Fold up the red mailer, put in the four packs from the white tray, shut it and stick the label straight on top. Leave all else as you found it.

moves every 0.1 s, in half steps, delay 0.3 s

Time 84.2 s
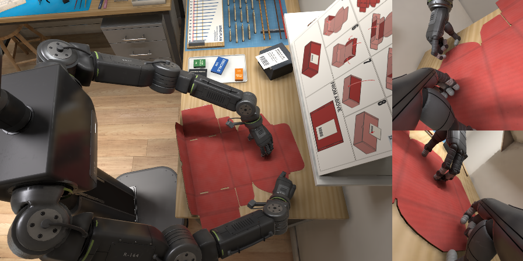C564 R552729300519596520540474588030t511510591i513568591m506537562r492534556l482533551e472667249 L536726339501600500443501582066t513500604i518421605m504423605r490421602l476420590e457662379

R498482504525502489500 Lm499490502
R498482504522500491500t504502499 L494524502
R500486506516500494500t504503499 Lt501497500
Lm498489501
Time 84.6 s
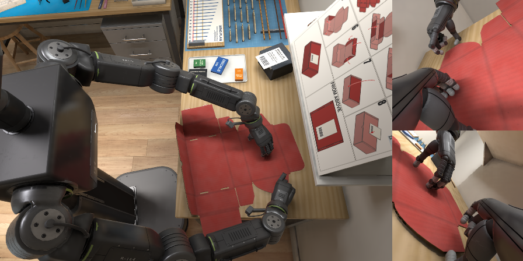C564 R552726300527589537537456582030t512509591i513568591m506537562r492534556l482533551e468671247 L536726338502600499443501582066t513501604i518421605m504423605r490421602l476420590e456662380

hold
Rt504503498 Lm498488501
R499500508
Rt504503498 Lm498487501
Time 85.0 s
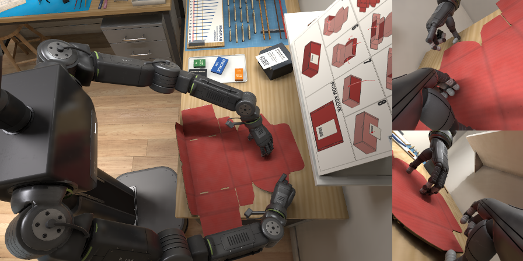C564 R552724299530585544535448578030t512510591i513568591m506537562r492534556l482533551e466673247 L536726338502600499443502582066t513501604i518421605m504423605r490421602l476420590e456662380

Lt501496501
hold
R499494514t504502499 Lm499486501
R499482520
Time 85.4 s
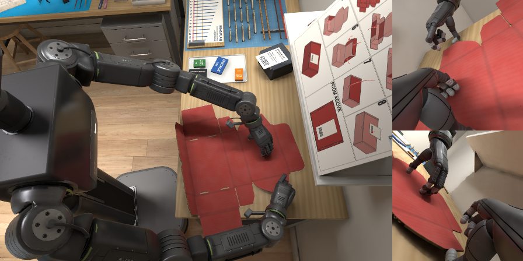C564 R552724299530585544535448578029t513511590i513568591m506537562r492534556l482533551e466673247 L536726338502600499443501582066t512501604i518421605m503423605r490421602l476420590e456662380

R495470528 Lm499485501
R495466534
R496474522499500501500
R499490496493500504500 Lm499485501
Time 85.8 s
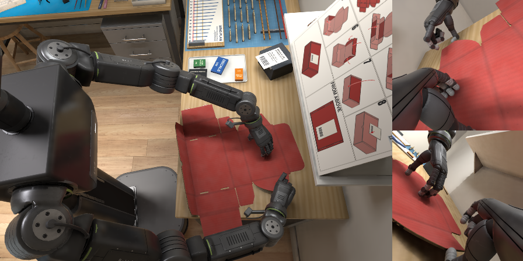C564 R552722300530585544535448578028t513512590i513568591m506537562r492534556l482533551e466673246 L536726338501600500443501582066t512500604i518421605m503423605r490421602l476420590e456662379

R498502462490500506500t503499499 L497514503
R491506436487500506500t502499500e493488447 L496492501t502497500m498485500
R477508416487498506500t499498500 L477478499503504500500t501498500
R461508404488496505500t497498500 L437478492506510495500t500501500
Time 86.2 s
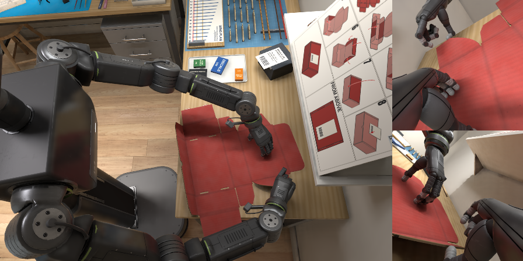C564 R551718302529586541536450579027t515513590i513568591m506537562r492534556l482533551e465673243 L535726339501600499443501582065t513499605i518421605m504422605r490421602l476420590e456662379

R447504397490496504500t497498500 L394482489506516489500t499503500m501508500e439520600
R438504397490496504500t498499500 L367490489504520486500m501512500e427520599
R438506397491494505500 L363496487502522485500m501511500
R444510397490494506500 L366498487504522486500
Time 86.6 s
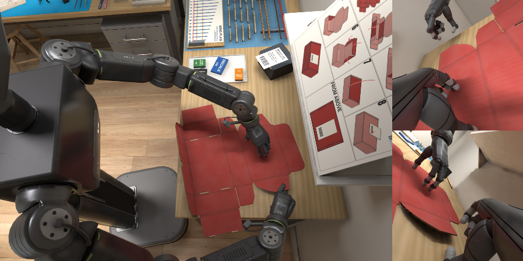C564 R547720286525590535536458583028t514512590i513568591m506537562r492534556l482533551e462672232 L530724338503600502446500584071t514498605i518421605m502408605r490421602l476420590e453663386

R454510412491496505500 L370500486504522486500
R472506447 L370500486504522486500
R486502478499498501500 L369500488504522486500
R495500497 L367498489504522486500
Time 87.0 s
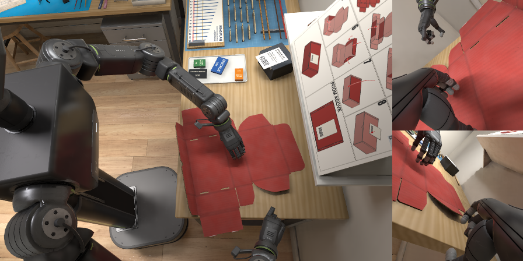C564 R536721268522593530535464587028t513511590i513568591m506537562r492534556l482533551e453670217 L507723336514599504457502590066t513500605i518421605m503420606r490421602l476420590e440667403

L389504492504520489500
L431516494
L469528495
L492534499
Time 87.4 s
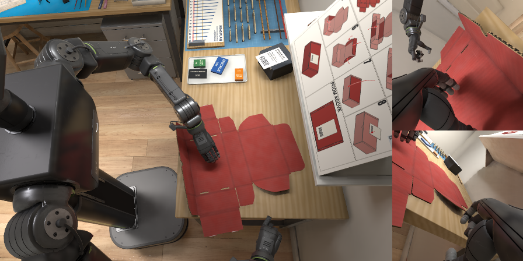C564 R534722263521594529534466587028t513511590i513568591m506537562r492534556l482533551e450669213 L485722334524597504470503595066t513500605i518421605m503421606r490421602l476420590e426669412

L497530500500500500500
L497522503
hold
hold
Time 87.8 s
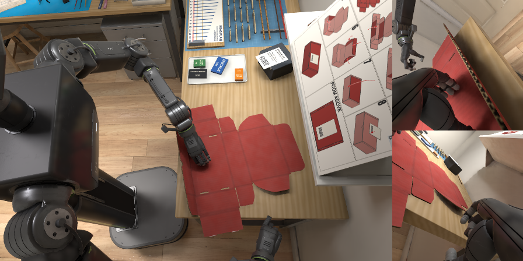C564 R534721263521594529534466587028t513511590i513568591m506537562r492534556l482533551e450669214 L479726333525597504473503596067t512501604i518421605m503421606r490421602l476420590e422670413

Lt504498500
hold
Li501501501
Lt505497501
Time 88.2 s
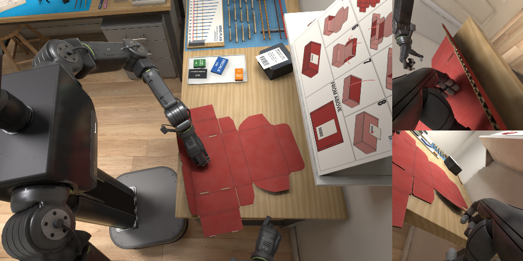C564 R534721263521594529534466587028t513511590i513568591m506537562r492534556l482533551e450669214 L479726332526597505473502596068t510501604i517421605m503421606r490421602l476420590e422671413

R500500503
Lt506497501
hold
Lt506496501
Lt507496501i501501500
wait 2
Rt509504503i500504502m499500504 Lt508495501i501502500
Rt531520502i501522505m499506524r500499511l500500502
Rt543537493i503537501m498540542r497519539l498505522
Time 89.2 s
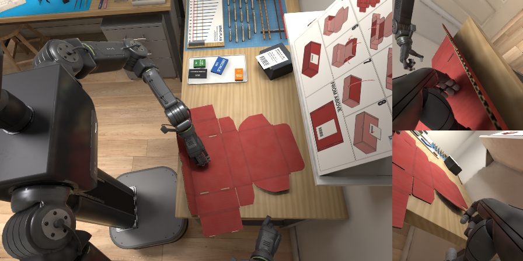C564 R534721263521594529534466587028t513511590i513568591m506537562r492534556l482533551e450669214 L479726332526597504473503596068t511501604i518421605m503421606r490421602l476420590e422671413

Rt536551480i507540491m499578528r494562541l490532537
Rt510554472i507526489m499579501r494587511l481560523 Lt508494502
Rt492542475i506513491m499549483r497564491l485561500 Lt509494502
Rt486524486i503506495m500517488l496537487
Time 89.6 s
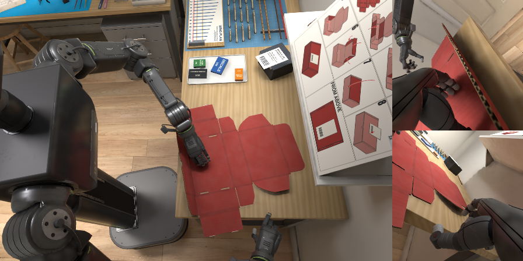C564 R534722263521594529534466587029t551536590i515598595m505558600r490540585l484535565e450669214 L479726332526597505473502596068t511501604i518421605m503421606r490421602l476420590e422671413

Rt491509495i502504496m500508493r500508492l501512492 Lt509494501
Rt505496501i501503497r500506494l502505495
Rt526483496l501503497 Li501503501
Rt530479494 Lt509493500
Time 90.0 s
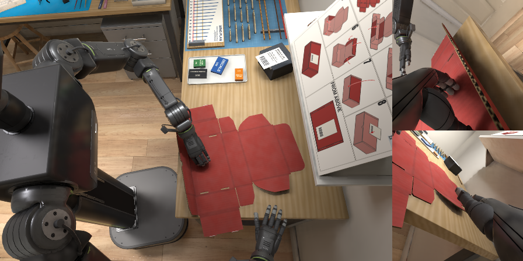C564 R534721263521594529534466587023t552585562i522618584m504624590r486617587l465598577e450669214 L479726332526597505473502596068t512501605i518421605m503421606r490421602l476420590e422671413

Rt529474490
Rt523472488 Lt510493500i500503501
Rt517474489
Rt512478490 Li500504501
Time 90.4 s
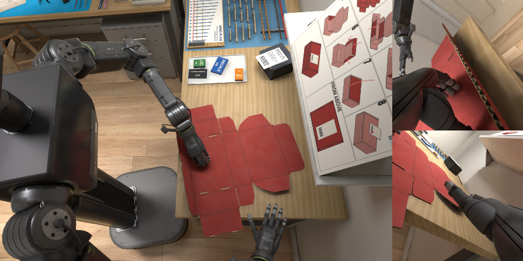C564 R534721263521594529534466587042t576569558i522621581m504628587r485622582l467601573e450669214 L479726332526597505473502596068t512501605i518421605m503421606r490421602l476420590e422671413

Rt509478490
Rt507477489 Lt510492501
Rt504475488 Li500504500
Rt501474487
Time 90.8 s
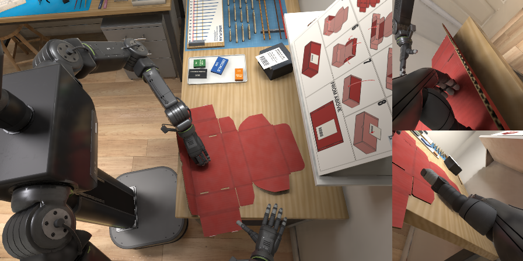C564 R534721263521594529534466587073t598539545i522621581m504628587r485622582l467601573e450669214 L479726333526597504474503596068t512501604i518421606m503421606r490421602l476420590e422670413

Rt499480490
Lt511492501i500505500
Lt511491501
R501502501t500498499
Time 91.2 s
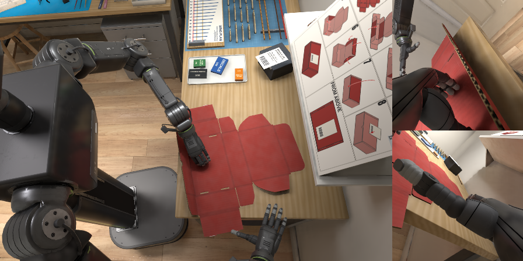C564 R534721263521594529534466587081t603509531i522621581m504628587r485622582l467601573e450669214 L479726333526597505474502596068t512501604i518421605m503421606r490421602l476420590e422670413

R507528502 Li499505501
R514558504 L498520504500498500500
R521580508
R522582513 Lt511491501i499506501
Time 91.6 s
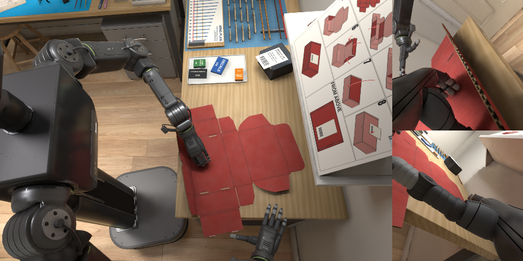C564 R534722263521594529534466587081t602501527i522621581m504628587r486622582l467601573e450669214 L479726332526597505474502596068t512501604i518421605m503421606r490421602l476420590e422670413

R517562525 Lt512491501
R512538540
R508518549497502500500 Lt512490501
R507508553 Li499507501
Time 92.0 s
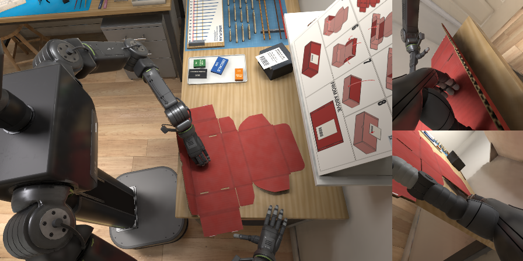C564 R537735264520593529534465587081t602501527i522621581m504628587r486622582l467601573e455673224 L479726333526596505474502596068t512501604i518420605m503421606r490421602l476420590e422671413

R505504554
R505500554e509502516
R502500554 Lt513490501
R501498552
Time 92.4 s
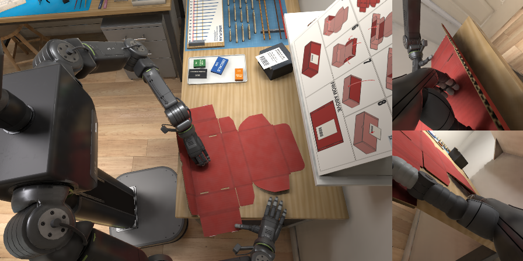C564 R539739273521594528535466587081t602501527i522621581m504628587r486622582l467601573e458675232 L479726333526596505474502596067t512501604i518420605m503421606r490421602l476420590e422671413

R497500554500498500500 Lt513489501
R494500553500496500500 Li500508501
R491498553501494499500
R491492550500494497500
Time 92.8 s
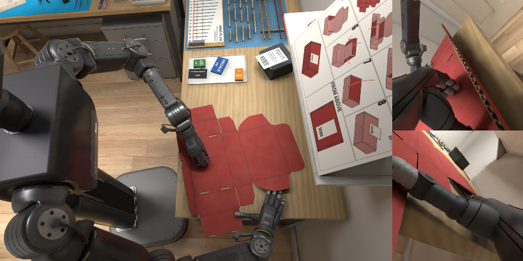C564 R539739282521594528535466587081t602501527i522620582m504628587r486622582l467601573e459675235 L479726332526596505474502597067t512501605i518421605m503421606r490421602l476420590e422671413

R493474541498486489500
R494452527494478481500
R494436511494470481500 L498520504t513488500
R486428502497466487500
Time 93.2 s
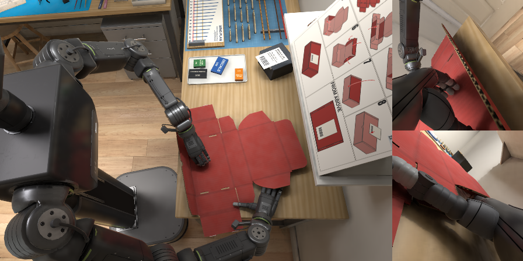C564 R538738291521594529532466588081t602501527i521620583m504628587r486622582l467601573e459676238 L479726333526596505474502596068t512501605i518421605m503421606r490421602l476420590e422671413

R473430497499464496500e511474464
R462438493501466501500e507474462 Lt512487500
R450456491502468509500
R441474491501472513500 Lt512486501
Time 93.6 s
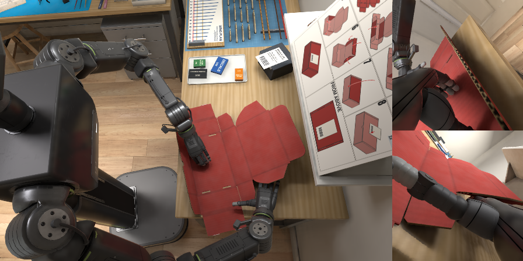C564 R537728293524592530512466593081t602501527i521619584m504628587r486622582l467601573e460674234 L479726333526596505473502596068t513502604i517422605m503421606r490421602l476420590e422671413

R435494490499476517500 Li502507501
R433512490499478517500
R435528490499484520500 Li502508501
R438536490499488520500 L496520501499500501500t511486500
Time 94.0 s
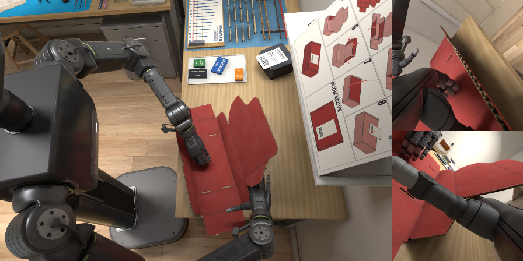C564 R528720292514593534497466594081t602501527i520620582m504628587r486622582l467601573e460671227 L479726333526596505473502596068t513501604i517421605m503421606r490421602l476420590e422670413

R441536491498492515500 Lt511485500
R447528491 Li502508501
R452526491
R459526493500498500500 Li503508501
